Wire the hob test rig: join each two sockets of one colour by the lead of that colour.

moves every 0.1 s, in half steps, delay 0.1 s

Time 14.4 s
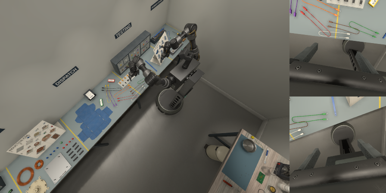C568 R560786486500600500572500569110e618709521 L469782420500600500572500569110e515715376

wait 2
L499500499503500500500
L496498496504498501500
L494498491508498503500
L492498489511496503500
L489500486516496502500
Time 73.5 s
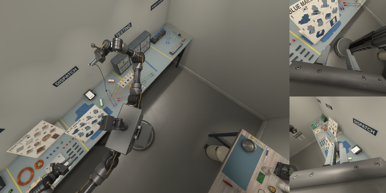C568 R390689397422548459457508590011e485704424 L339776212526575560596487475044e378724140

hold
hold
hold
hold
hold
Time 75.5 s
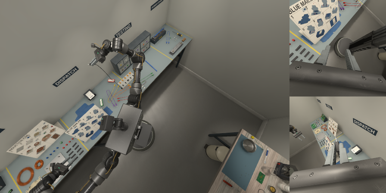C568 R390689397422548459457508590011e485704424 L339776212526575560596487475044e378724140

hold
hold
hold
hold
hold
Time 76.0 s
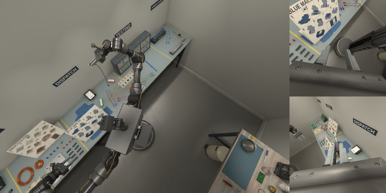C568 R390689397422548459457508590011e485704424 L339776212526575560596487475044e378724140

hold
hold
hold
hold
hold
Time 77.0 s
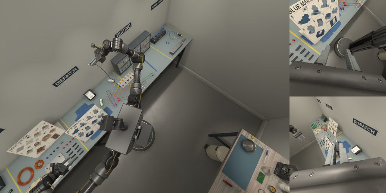C568 R390689397422548459457508590011e485704424 L339776212526575560596487475044e378724140

hold
hold
hold
hold
hold
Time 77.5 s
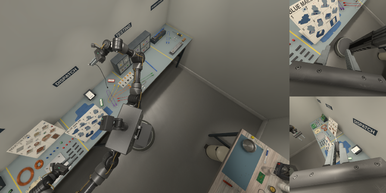C568 R390689397422548459457508590011e485704424 L339776212526575560596487475044e378724140

hold
hold
hold
hold
hold
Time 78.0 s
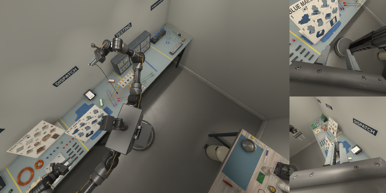C568 R390689397422548459457508590011e485704424 L339776212526575560596487475044e378724140

hold
hold
hold
hold
hold
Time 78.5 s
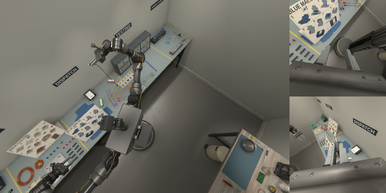C568 R390689397422548459457508590011e485704424 L339776212526575560596487475044e378724140

hold
hold
hold
hold
hold
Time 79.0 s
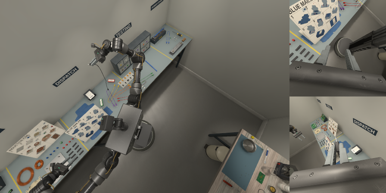C568 R390689397422548459457508590011e485704424 L339776212526575560596487475044e378724140

hold
hold
hold
hold
hold
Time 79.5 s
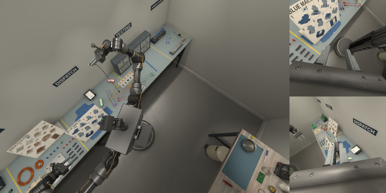C568 R390689397422548459457508590011e485704424 L339776212526575560596487475044e378724140

hold
hold
hold
hold
hold
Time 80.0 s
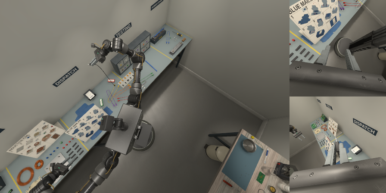C568 R390689397422548459457508590011e485704424 L339776212526575560596487475044e378724140

hold
hold
hold
hold
hold
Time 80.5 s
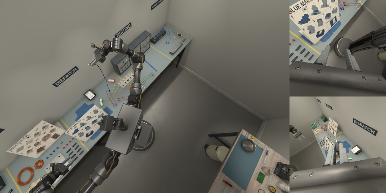C568 R390689397422548459457508590011e485704424 L339776212526575560596487475044e378724140

hold
hold
hold
hold
hold
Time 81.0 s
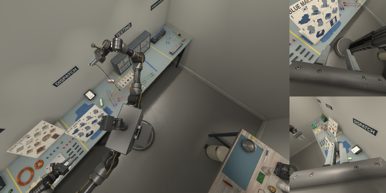C568 R390689397422548459457508590011e485704424 L339776212526575560596487475044e378724140

hold
hold
hold
hold
hold
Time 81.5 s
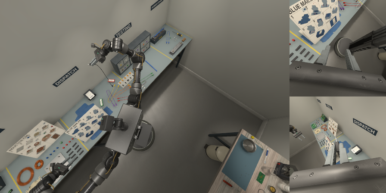C568 R390689397422548459457508590011e485704424 L339776212526575560596487475044e378724140

hold
hold
hold
hold
hold
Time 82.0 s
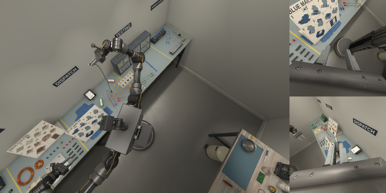C568 R390689397422548459457508590011e485704424 L339776212526575560596487475044e378724140

R496504496503494500500
R489512491506488500500
R482522487511480497500
R476528484514474497500
R470532481517470494500
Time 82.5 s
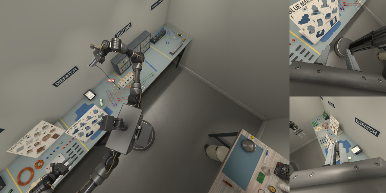C568 R388692396426550456451504587011e483703424 L339776212526575560596487475044e378724140

R468536479518468496500
R469538477520466497500
R470538479518464499500
R473536481516464499500
R475536483517464500500
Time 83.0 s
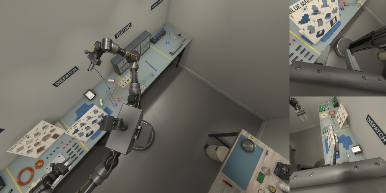C568 R380700391441560445429494570011e473697422 L339776212526575560596487475044e378724140

R476536484517464500500e459470478
R478536483516464502500e461466474
R480534486514464503500e462466473
R482534487516464504500
R483532491514464506500
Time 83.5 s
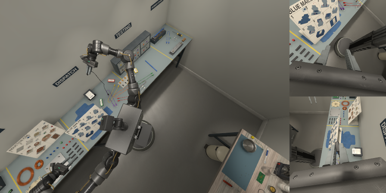C568 R374710387460567438411486543011e462690416 L339776212526575560596487475044e378724140

R485532493514464506500
R486528494511466506500
R489526494511468506500
R492520497508474503500
R494514497507482501500
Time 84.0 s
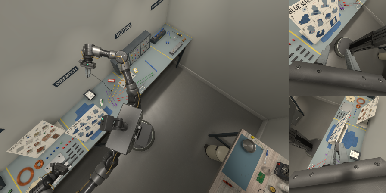C568 R371717385475573436403478512011e451683408 L339776212526575560596487475044e378724140

R499506499504492501500
hold
hold
R501500501
hold
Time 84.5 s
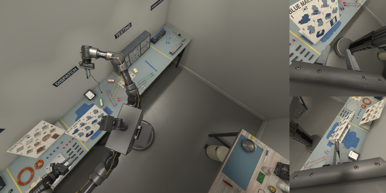C568 R370719384480575437403477503011e448681405 L339776212526575560596487475044e378724140

hold
hold
B500500502
B500500507
B500500515
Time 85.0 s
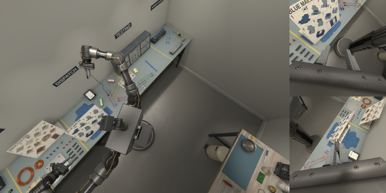C568 R370719384480575437403477503011e448681405 L339776212526575560596487476044e378724140

R500500500500498500500 B500500525
R499498496 B500500534
R497498494 L500502494 B500500542
B500500548
R500500497 B500500556
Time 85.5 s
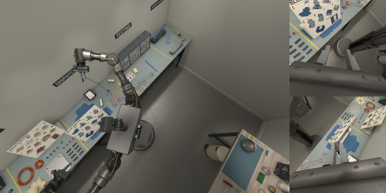C568 R359719374487575435403477493011e435680402 L345776200520576563598487485044e391724132

L501498499 B500500562
B500500569
B500500573
R500498497 L501500499 B500500578
L503500497 B500500581
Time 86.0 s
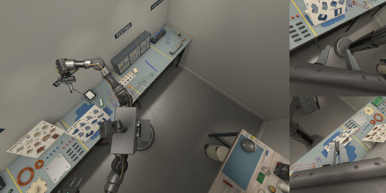C568 R338719345502574433407477471011e405681389 L365776172505576565599487508044e426724117

B500500584
R501500499 B500500586
B500500586
B500500584
B500500584
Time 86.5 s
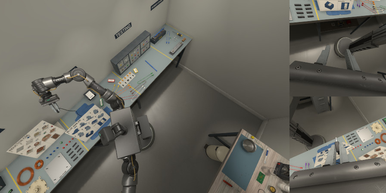C568 R322719300522575437420477444011e372681363 L400776144485575564592487537044e474724110

B500500583
B500500579
B500500574
B500500569
B500500564
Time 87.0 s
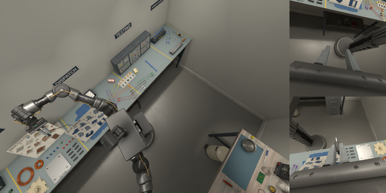C568 R320719255539575446440477424011e350681331 L440776128467575557577487562044e521724117

R500500506 B500500557
L499500501 B500500550
B500500543
B500500536
R499498501 L499500501 B500500526
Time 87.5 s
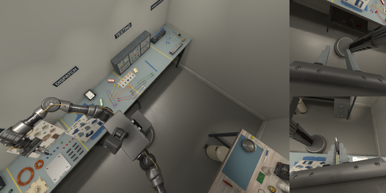C568 R326719225549575455456477413011e340681305 L469776125456575549563487577044e551724130

L496500501 B500500517
R497500506 B500500508
L496498501 B498500502
B495500500
B490500500
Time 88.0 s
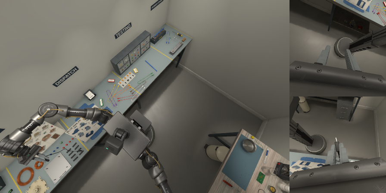C568 R328719218552575458461477411011e339680298 L477776125453575546558487580044e558724135

B485500499
R506496503 B480500499
B476500500
B471500500
B467500500
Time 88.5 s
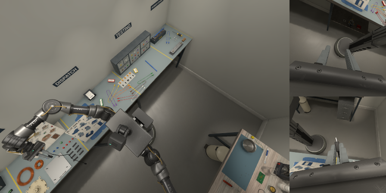C568 R334719224552575458461477411011e344680304 L482776131454575546559487580044e564724141

B462500500
B458500501
B454500500
B449500500
B446500500
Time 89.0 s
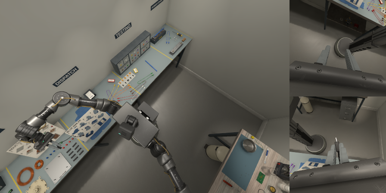C568 R347719239552575458461477411011e357680320 L495776147454575546558487580044e577724157

B443500501
B440500500
B437500500
B434500500
B431500501
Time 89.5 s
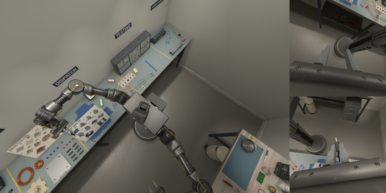C568 R367719263552575458461477411011e377680343 L515776170453575546558487580044e597724180

B430500501
B428500500
B425500500
B423500500
B422500501
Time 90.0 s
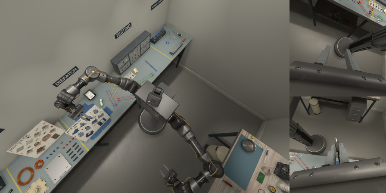C568 R391719291552575458461477411011e402680371 L540776199453575546558487580044e621724208

B423500500
B422500500
B422500500
B422500501
B423500501
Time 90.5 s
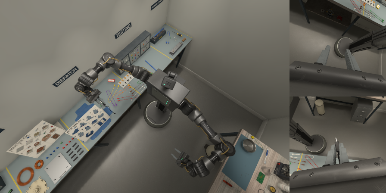C568 R418719322552575458462477411011e428680402 L567776230453575546558487580044e648724240

B423500500
B425500500
B426500500
B427500501
B430500500
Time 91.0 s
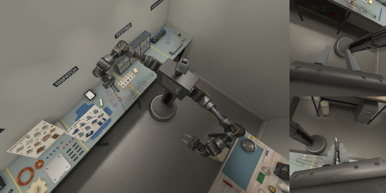C568 R444719353552575458462477411011e454680432 L593776261453575546558487580044e674724270

B432500500
B435500500
B438500501
B441500501
B445500500
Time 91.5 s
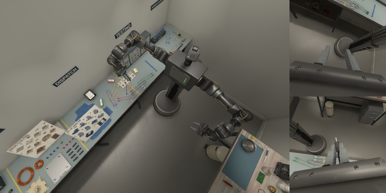C568 R467719380552575458462477411011e477680459 L616776288453575546558487580044e697724297

B447500500
B451500500
B454500500
B460500500
B463500500
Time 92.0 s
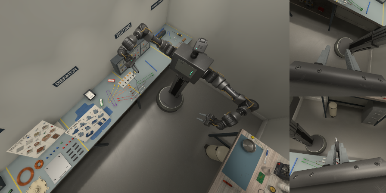C568 R485719400552575458462477411011e494680480 L634776308453575546558487580044e715724318

B468500500
B473500500
B477500500
B482500500
B487500500
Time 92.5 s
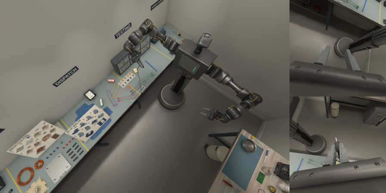C568 R495719412552575458462477411011e505680492 L644776321453575546558487580044e726724330

B491500500
hold
B499500496
B501500488
B500500477
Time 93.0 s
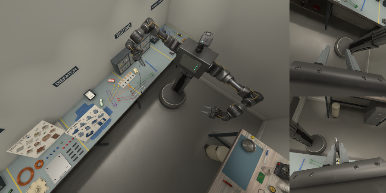C568 R498719416552575458462477411011e508680495 L647776324453575546558487580044e728724333

B500500467
R499500507 L497498506 B500500458
L497498506 B500500450
R499500504 B500500442
R497500503500502500500 L497500500 B500500436
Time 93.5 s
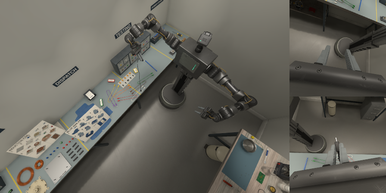C568 R492719434546575452451477416011e512680512 L628776324459575552568487572044e710724323

B500500429
B500500425
L500498503 B500500420
B500500419
B500500417
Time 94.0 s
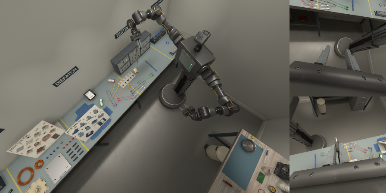C568 R488719474532575442430477432011e528681545 L591776332474575560584487552044e670724311

R501498501 B500500416
R503498500 B500500416
B500500418
B500500422
B500500425
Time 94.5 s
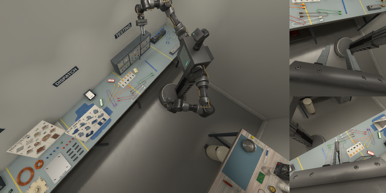C568 R497719520513575435413477456011e556681575 L552776354494575565596487525044e621724309

B500500430
B500500437
R500500497 B500500445
B500500453
L501500496 B500500461
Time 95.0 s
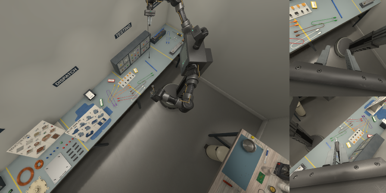C568 R514719554497575433405477479011e584681593 L527776379510576565599487501044e583724319

B500500471
R500498497 B500500479
B500500489
R499500496500498500500 L501500496
R499500496
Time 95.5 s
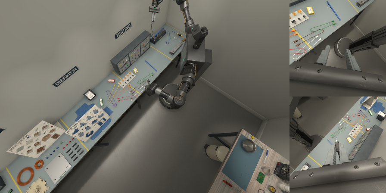C568 R523719566490575434403477488011e597681598 L519776391516576564599487491044e568724326

hold
hold
hold
hold
hold
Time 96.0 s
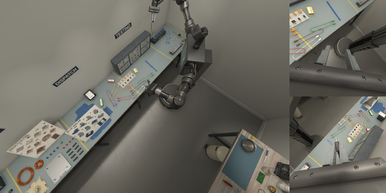C568 R522719565491575434404477488011e596680598 L519776390516575564599487491044e569724325

hold
hold
hold
hold
hold
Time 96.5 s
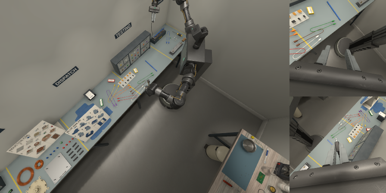C568 R522719565491575434404477488011e596680598 L519776390516575564599487491044e569724325

hold
hold
hold
hold
hold
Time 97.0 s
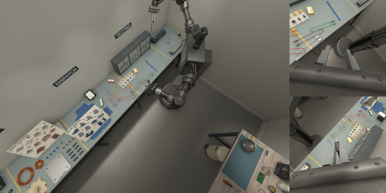C568 R523719565491575434404477488011e596680598 L519776390516575564599487491044e569724325

hold
hold
hold
hold
hold
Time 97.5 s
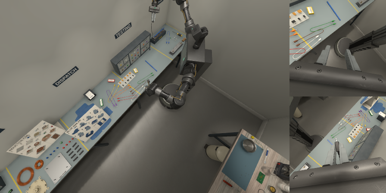C568 R523719565491575434404477488011e596681598 L519776390516575564599487491044e569724325

hold
hold
hold
hold
hold
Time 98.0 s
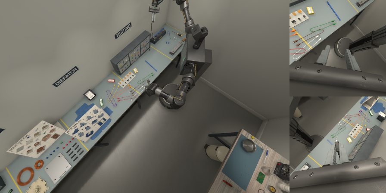C568 R523719565491575434404477488011e596681598 L519776390516575564599487491044e569724325

hold
hold
hold
hold
hold
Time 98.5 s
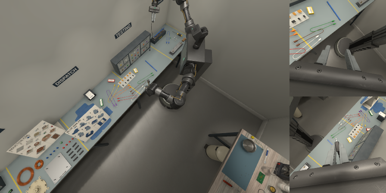C568 R522719565491575434404477488011e596681598 L519776390516575564599487491044e569724325

hold
hold
R514496494500500497500
R531494486499500493500
R554488478496502487500
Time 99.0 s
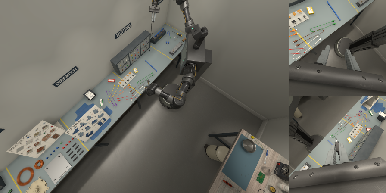C568 R523719565491575434403477488011e597680598 L519776390516575564599487491044e569724325

R571484472496502484500
R587480468494502483500
R596480464496500482500e559508534
R601482466499500482500e563510533
R604482468500500483500e559512529
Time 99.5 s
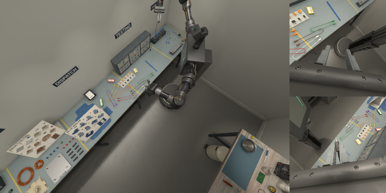C568 R541715558499573432401489490011e607682605 L519776390516575564599487491044e569724325

R596484473503500486500e552518527
R586486477503500489500e544516524
R565490484503500492500e532512516
R547494491501500493500
R526498495501500496500
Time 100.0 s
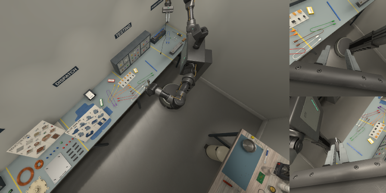C568 R563712552506574433400500491011e620686611 L519776390516575564599487491044e569724325

hold
hold
hold
hold
hold
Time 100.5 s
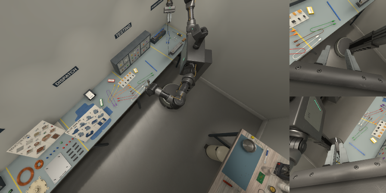C568 R566712551507574434400502491011e621687612 L519776390516575564599487491044e569724325

hold
R500500503
hold
hold
hold
